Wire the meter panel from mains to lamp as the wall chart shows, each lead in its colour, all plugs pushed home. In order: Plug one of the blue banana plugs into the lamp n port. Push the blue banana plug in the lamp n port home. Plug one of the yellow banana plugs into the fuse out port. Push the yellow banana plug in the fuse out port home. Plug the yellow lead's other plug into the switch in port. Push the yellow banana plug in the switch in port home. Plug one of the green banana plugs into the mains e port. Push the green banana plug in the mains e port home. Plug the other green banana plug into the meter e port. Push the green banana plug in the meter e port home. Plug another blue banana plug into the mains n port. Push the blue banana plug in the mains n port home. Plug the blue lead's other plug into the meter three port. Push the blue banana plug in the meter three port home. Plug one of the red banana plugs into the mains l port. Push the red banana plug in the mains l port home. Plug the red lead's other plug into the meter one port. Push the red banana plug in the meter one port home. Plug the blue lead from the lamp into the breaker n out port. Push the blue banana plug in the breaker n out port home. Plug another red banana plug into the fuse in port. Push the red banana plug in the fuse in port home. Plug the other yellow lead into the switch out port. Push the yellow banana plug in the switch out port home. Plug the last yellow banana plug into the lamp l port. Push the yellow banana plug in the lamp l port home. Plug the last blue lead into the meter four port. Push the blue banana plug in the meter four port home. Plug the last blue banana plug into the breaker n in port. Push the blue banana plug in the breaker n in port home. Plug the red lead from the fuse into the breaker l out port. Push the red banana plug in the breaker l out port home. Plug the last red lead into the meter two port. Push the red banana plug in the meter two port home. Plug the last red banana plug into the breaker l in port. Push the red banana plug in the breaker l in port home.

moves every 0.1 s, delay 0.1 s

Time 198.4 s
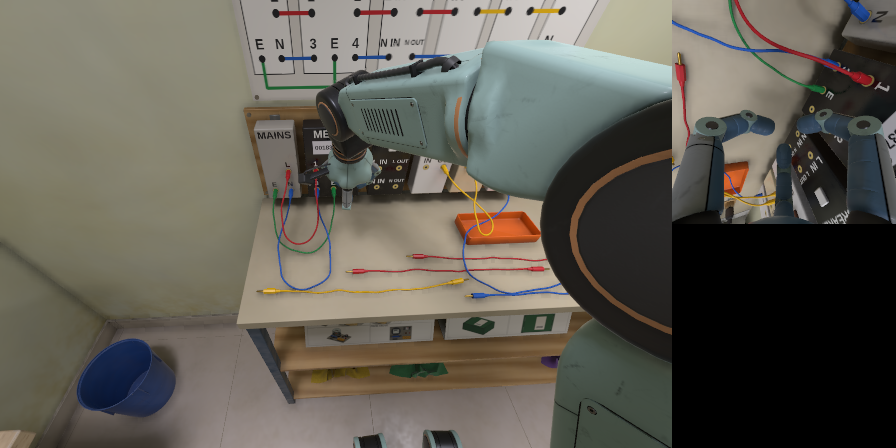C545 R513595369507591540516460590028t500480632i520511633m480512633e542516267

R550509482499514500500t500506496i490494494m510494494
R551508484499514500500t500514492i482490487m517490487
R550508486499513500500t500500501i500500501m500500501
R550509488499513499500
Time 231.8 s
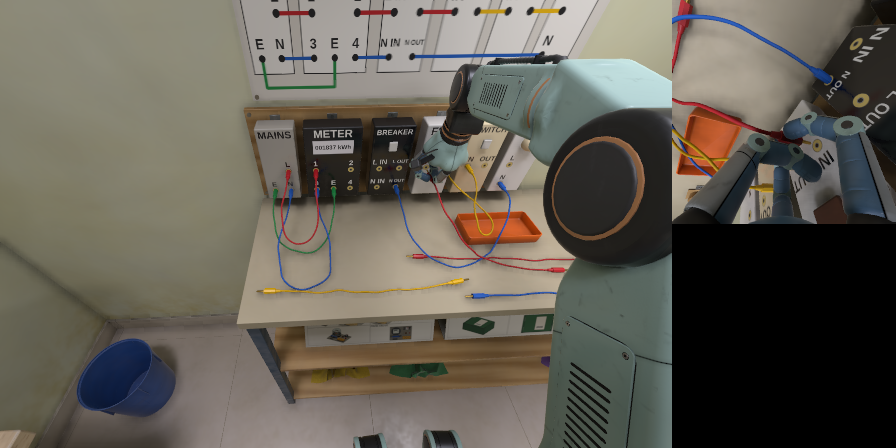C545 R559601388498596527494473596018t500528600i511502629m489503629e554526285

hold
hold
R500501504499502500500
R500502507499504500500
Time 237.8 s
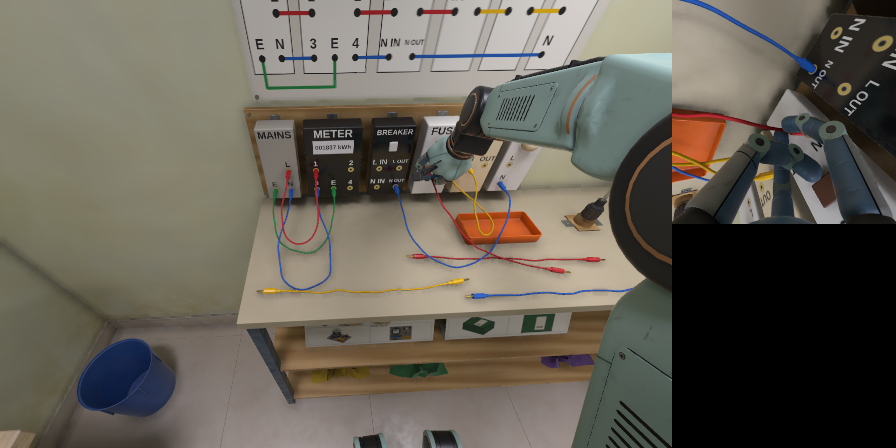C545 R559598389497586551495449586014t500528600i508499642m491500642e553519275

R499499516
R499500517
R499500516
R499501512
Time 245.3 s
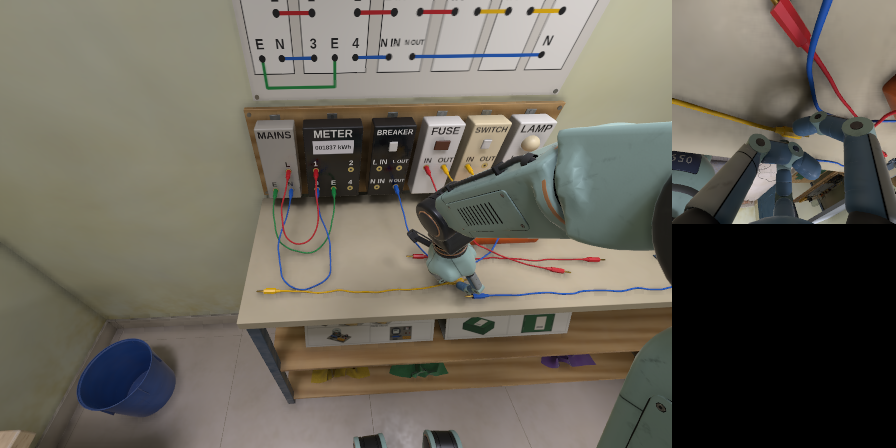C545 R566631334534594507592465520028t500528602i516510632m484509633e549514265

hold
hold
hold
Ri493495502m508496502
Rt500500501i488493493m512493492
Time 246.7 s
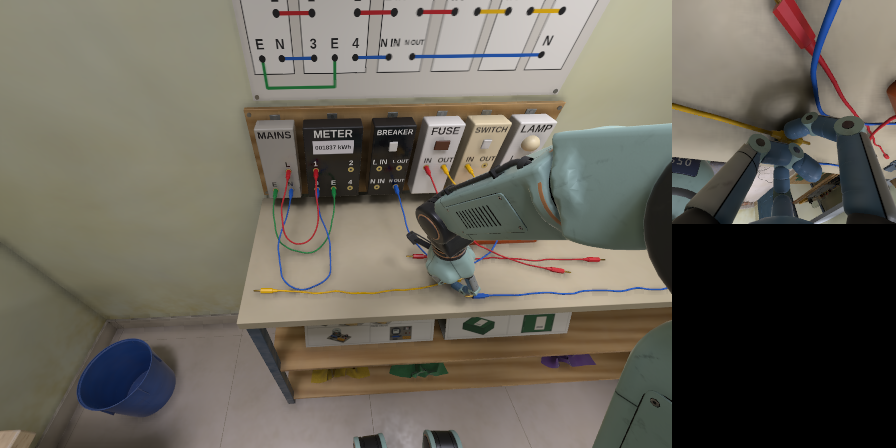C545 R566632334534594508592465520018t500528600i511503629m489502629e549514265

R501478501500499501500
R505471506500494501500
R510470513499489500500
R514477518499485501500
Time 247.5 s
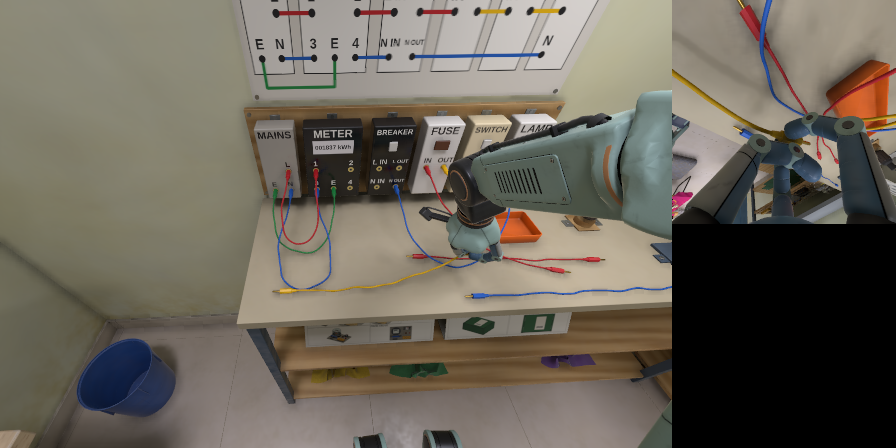C545 R574615344528595517581468549018t500528600i511503629m489503629e552512259

R518490519500482500500
R518490518499482501500
R519489518499482501500
R519489518500482501500
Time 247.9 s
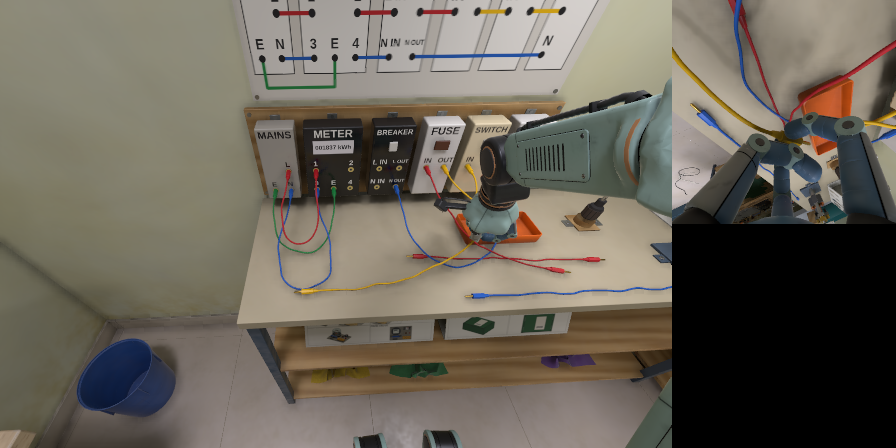C545 R582611353521595523565469569018t500528600i511503629m489503629e554513263

R518490518500482500500
R519489519500482500500
R519490519499482501500
R518490519499481500500
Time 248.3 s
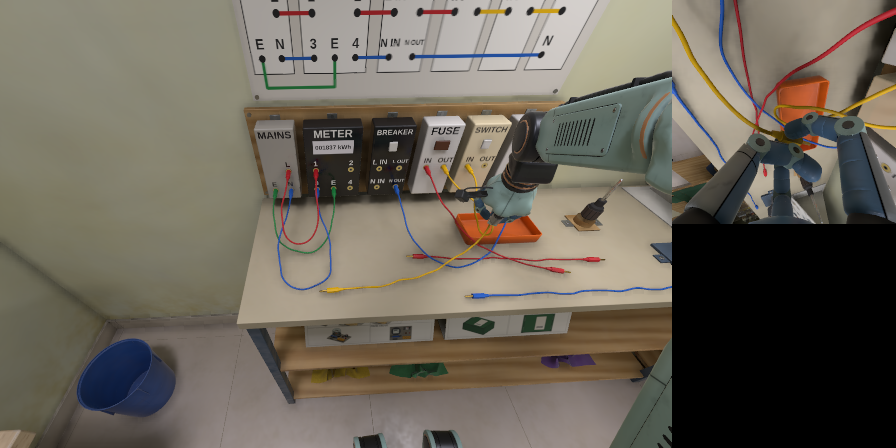C545 R590606361513596526544470585018t500528600i511503629m489503629e558516268

R517491519500481500500
R515492519500482500500
R514492521499482500500
R510494524499482500500
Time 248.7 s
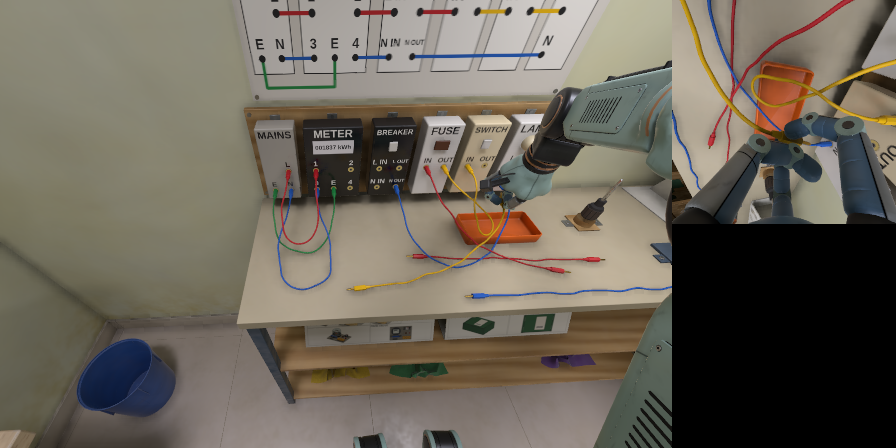C545 R597602370505596528519472594018t500528600i511503629m489503629e563521276

R505497527500483500500
R501499533500487500500
R499500536500491500500
R498501529500495500500
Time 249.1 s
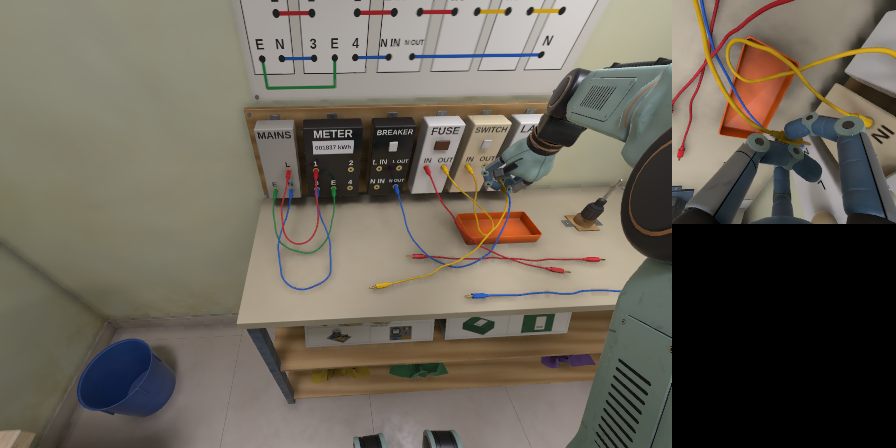C545 R599601383499596527497473596018t500528600i511503629m489503629e568530288

R499500518
R499499508
hold
R500500500
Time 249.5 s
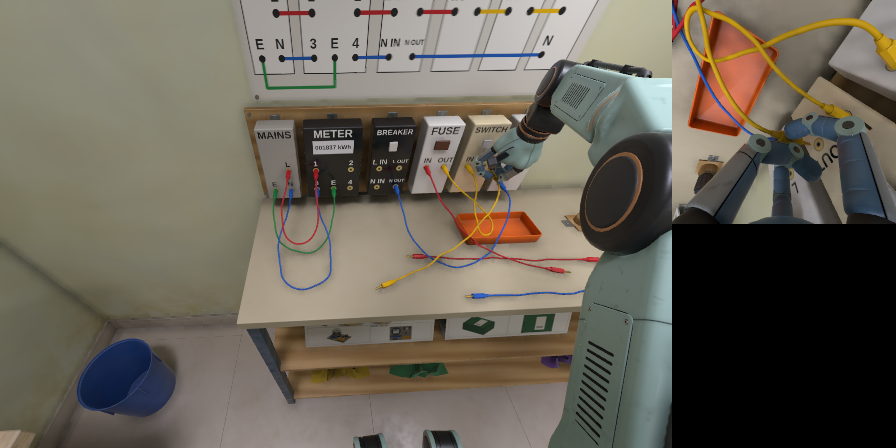C545 R598601390498596527494473596018t500528600i511503629m489503629e569534291

hold
hold
hold
hold
R500501503499499500500
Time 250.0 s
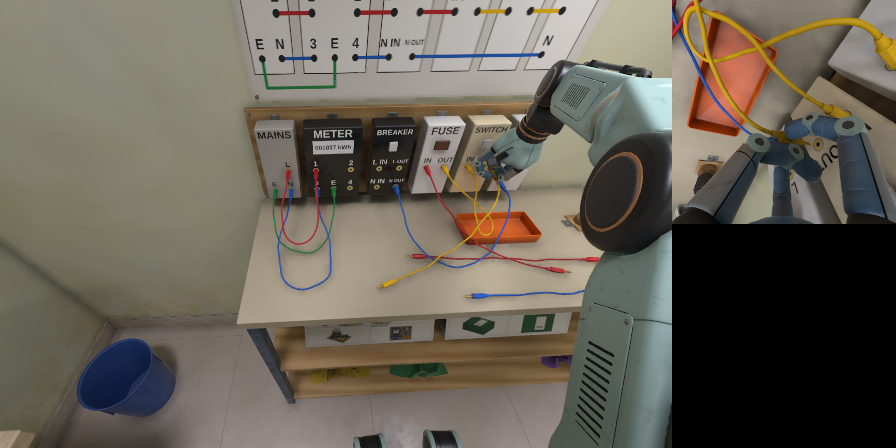C545 R598601390498596527494473596018t500528600i511503629m489503629e569534291

R500501507499497500500
R499501507
R499501505
R500500503
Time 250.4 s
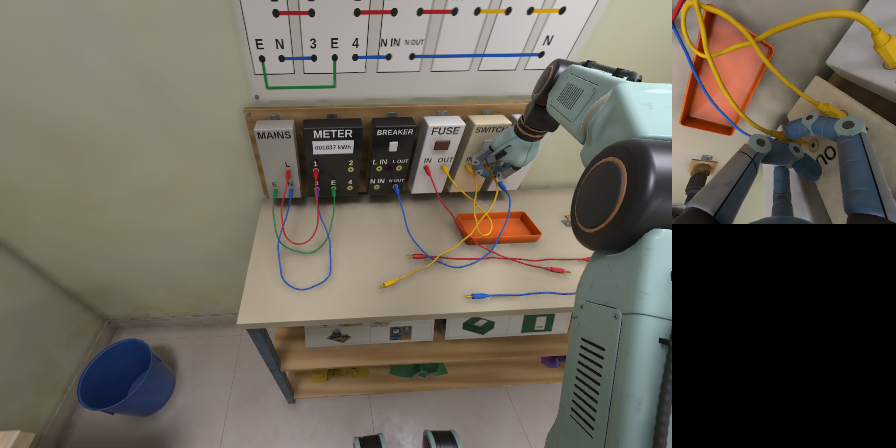C545 R598601392498597526492474596018t500528600i511503629m489503629e570537294

R500500503
R500500503
R500500504501500500500
R500499506505501501500
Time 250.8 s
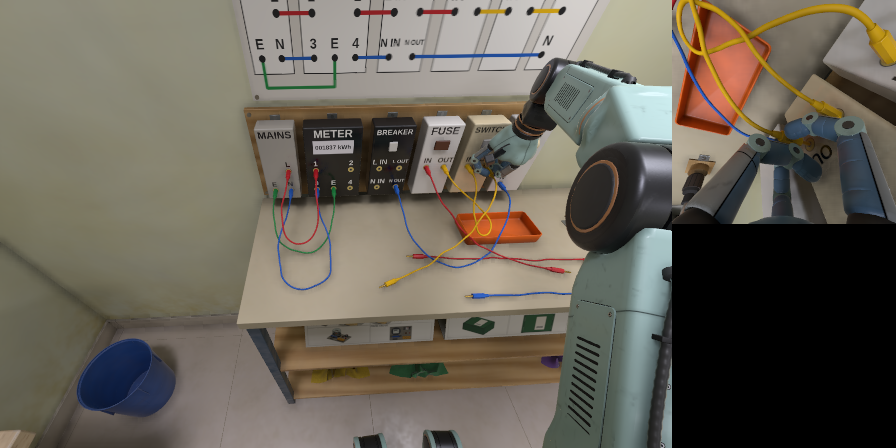C545 R598601393498597526492474596018t500528600i511503629m489503629e571538295

R500499507510501501500
R499499508511501501500
R499499508509501500500
R500499504505500500500
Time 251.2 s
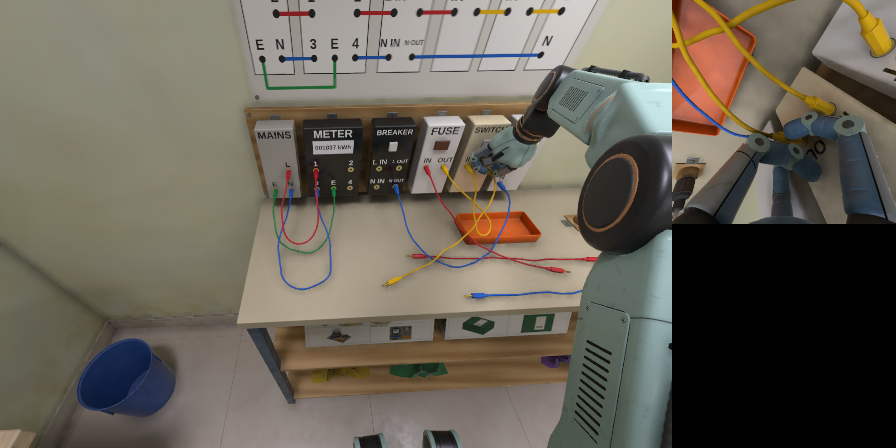C545 R598601397497592538494462592018t500528600i511502628m489501628e570535292

R500498499
hold
R500499499
hold
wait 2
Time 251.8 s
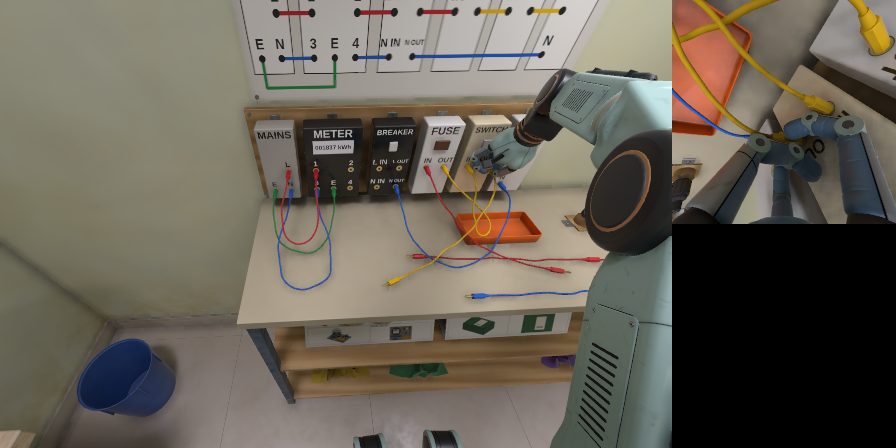C545 R598601396497591541493459591018t500528600i511502628m489502628e569533290

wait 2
Rt500500502i512507506m488507506
Ri512510508m488511508
Rt500500499i511512508m488513508
Ri498502504m501502504
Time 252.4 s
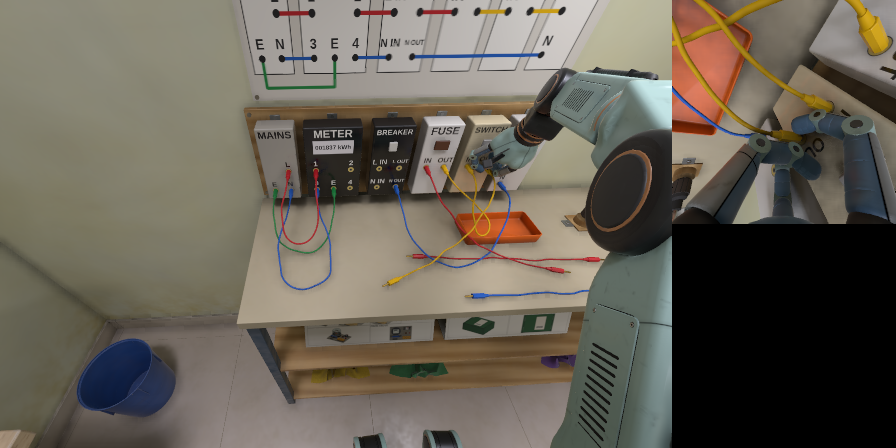C545 R598600396497591541493459591032t500528602i520509634m481510634e569533290

Ri492496502m508497502
Ri493496502m508496502
Rt500500501i493495502m507495502
Ri495497502m505497502
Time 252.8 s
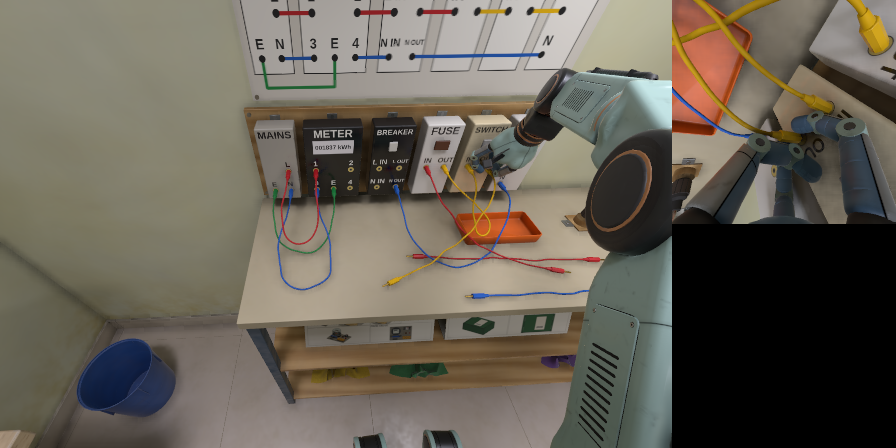C545 R598601396497591541493459591025t500528600i515508638m486508637e569533290

Rt500500502i497499503m502499503
Ri500501504m500500504
hold
Ri503502504m497502504
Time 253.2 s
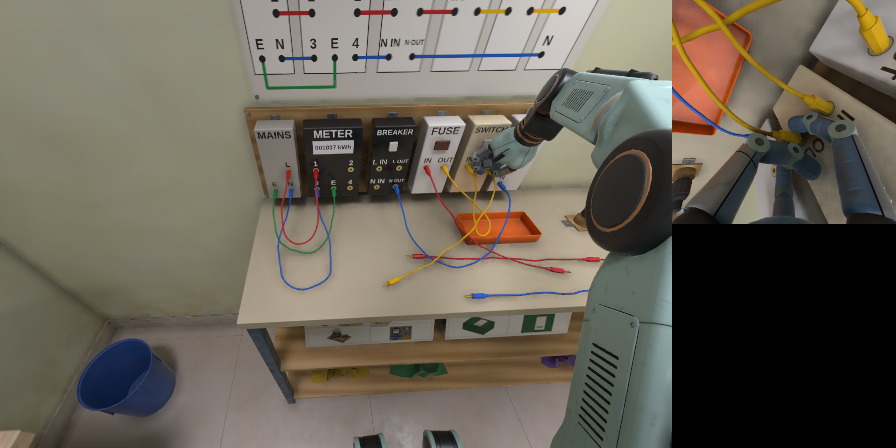C545 R598601396497591541493459591022t500528602i513508643m488507643e569533290

R500500499t500500498i504502504m495503504
R500497494
R500494489500501500500
R500493486
R501494487
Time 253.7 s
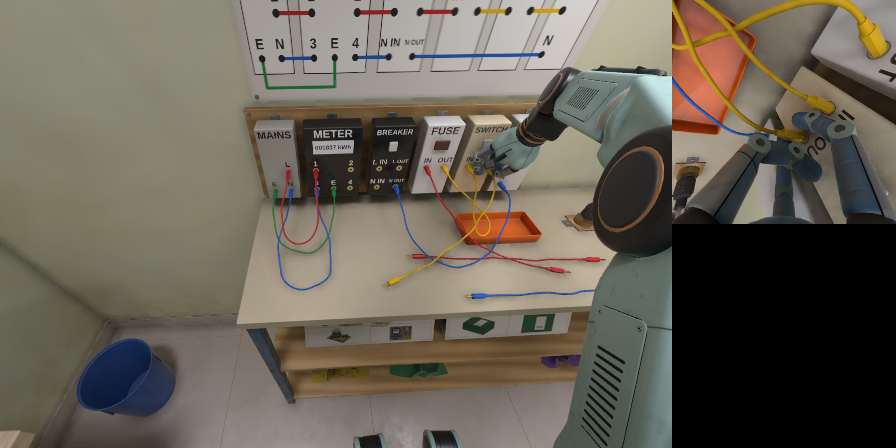C545 R598599393497591541494459591028t500528600i517510647m483509646e568530287

R501496493t500500501
R501499498t500500502
Rt500500502
hold
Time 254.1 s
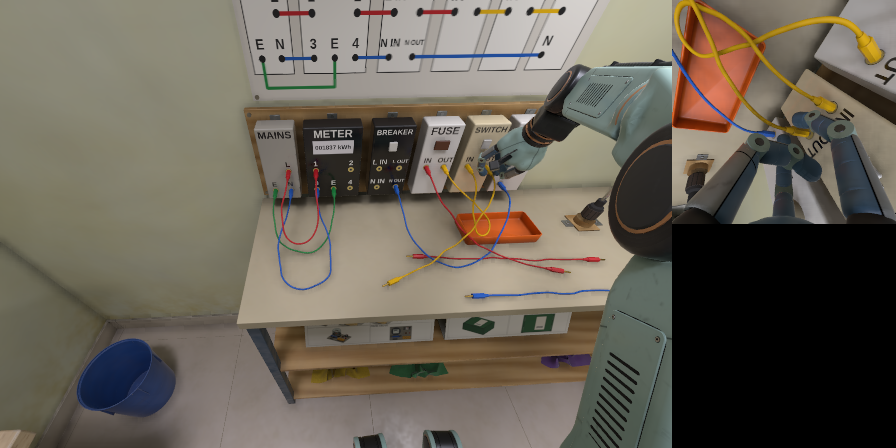C545 R598598390497591541494459591028t500528601i517510647m483509646e568528285

Ri492495500m508496501
Ri484491491m516491491
Ri484491491m516491491
Ri484491489m516491489
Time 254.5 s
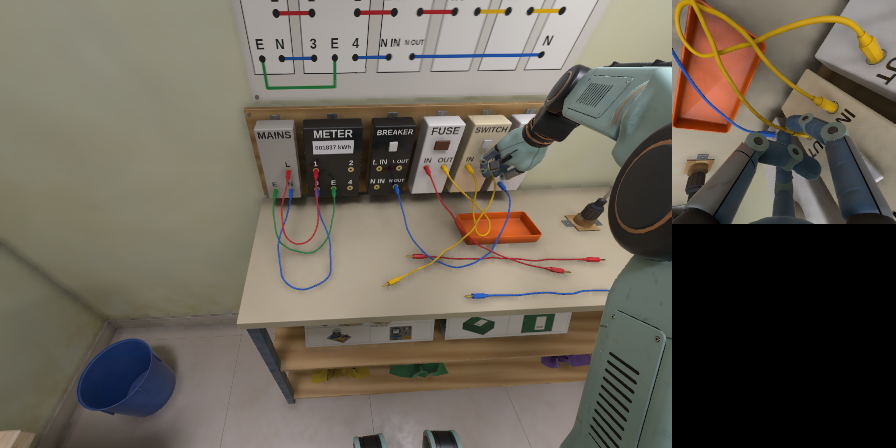C545 R598598390497591541494459591016t500528602i509504644m491504644e568528285

Ri484493489m516493489
Ri483495489m517496489
Rt500500499i484497490
Rt500500498
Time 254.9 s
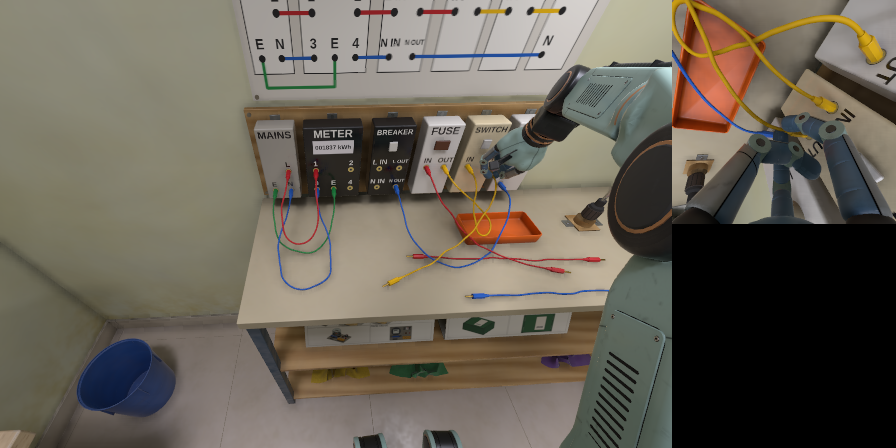C545 R598598390497591541494459591014t500528601i509501642m492500642e568528285

hold
Rm516498490
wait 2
R499500503
R499500507
R499499512
R499500515
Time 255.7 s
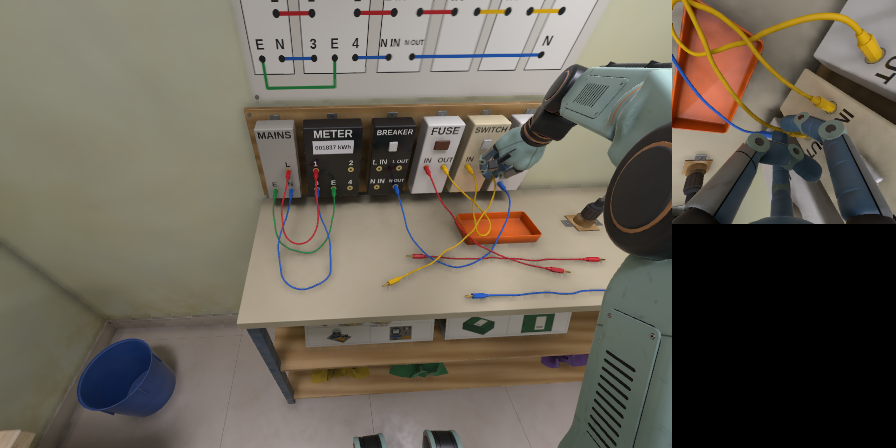C545 R598598392497591541494459591014t500528600i508499641m492499641e568529287

R499501516
R499501515
R498500511
hold
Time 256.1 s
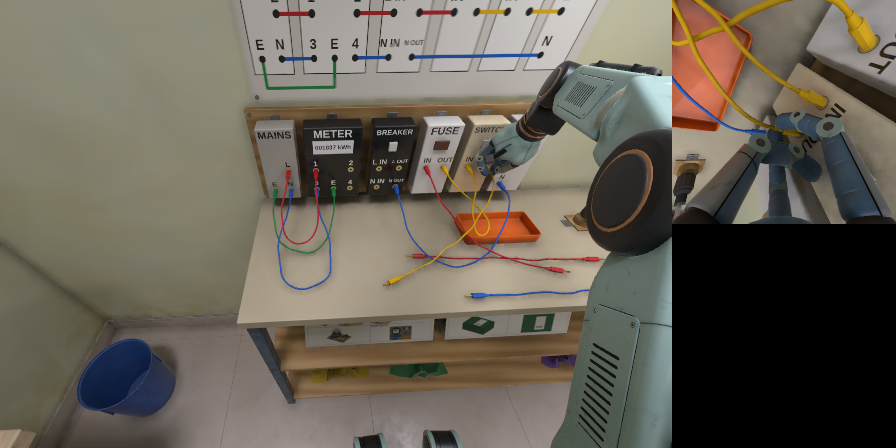C545 R598598397497592540494460591018t500528600i509492639m492492638e569534291

R499501506i484507495m516507495
Rt500500501m516508495
R499501505
R499501501t500500502i484507494
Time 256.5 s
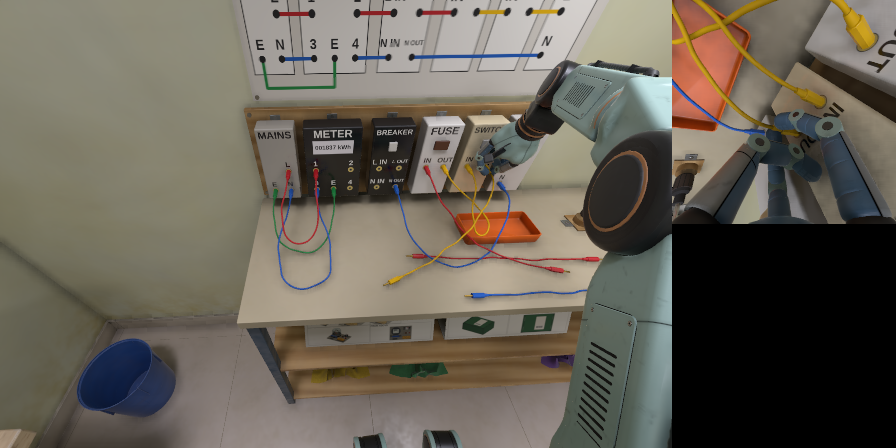C545 R598598397497592540494460591019t500528601i509492639m492492638e569533291

R499501496
R499501497
hold
hold
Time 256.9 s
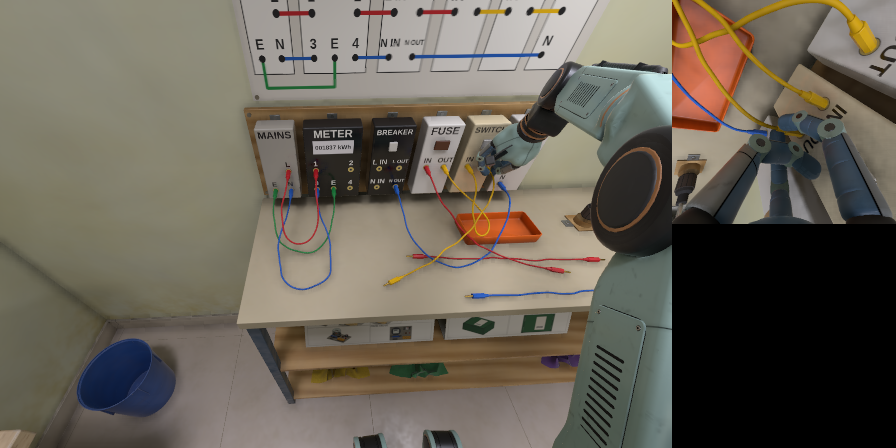C545 R598598395497591541494459591015t500528603i509496641m492497640e569532289

R499500501t500500498i504504502m496504502
Ri508504499m492504499
Rt500500499i508504499m492504499
Ri508505499m493505499
Rt500500501i508506503m490507503
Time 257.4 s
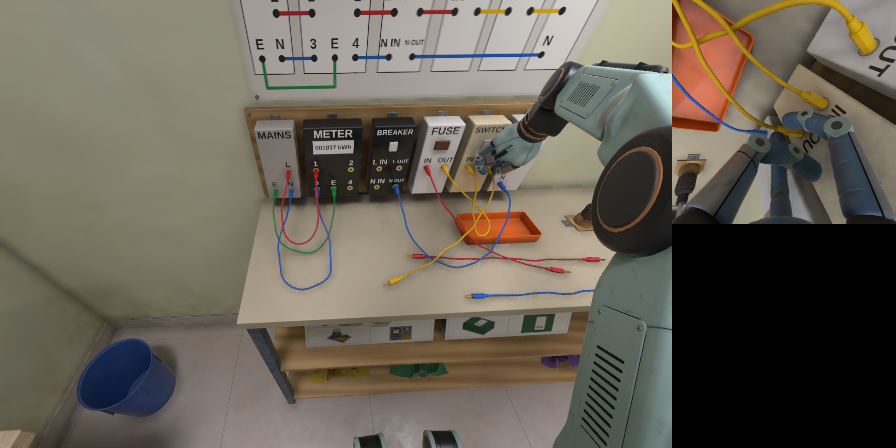C545 R598598395497591541494459591022t500528601i515500640m486499639e569532289

Ri503506505m497507505
Ri497505504m503504504
Rt500500501i496504503m505503503
Rt500500499i497502502m503502503
